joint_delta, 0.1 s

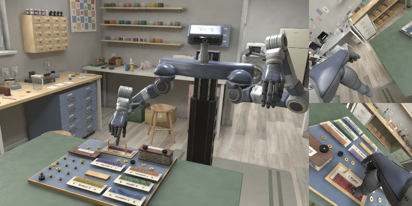R joints 82 55 -69 120 56 -87 13, 427 -308 926, 0 0 -100, 99 13 0, 53, tips 15 2 124, 15 96 126, 6 44 74, -10 40 66, -22 39 59. L joints 60 99 -33 91 80 -115 26, 443 323 1212, 0 0 -100, -100 0 0, 96, tips 15 12 123, 21 -106 124, 4 -106 125, -13 -107 122, -28 -104 102. Torso joints 518. Base. Camera 1509 271 1482, -90 -34 -29, -36 93 3

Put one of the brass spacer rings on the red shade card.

R473504501455548530405487t501510488i500489492m500500500r500500500l500500499 L500500500500500500500500
